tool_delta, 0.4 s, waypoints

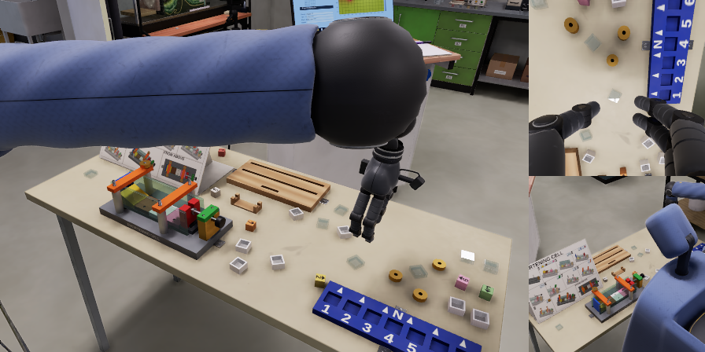R 257 586 732, -4 100 -1, -59 -3 -81, 53, tips 0 -38 177, 15 37 178, -15 37 178. Base. Camera 727, 1 53 85, 100 -2 0

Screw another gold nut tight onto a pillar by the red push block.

R581482562502503482501t500500500i500500500m500500500 B500500500
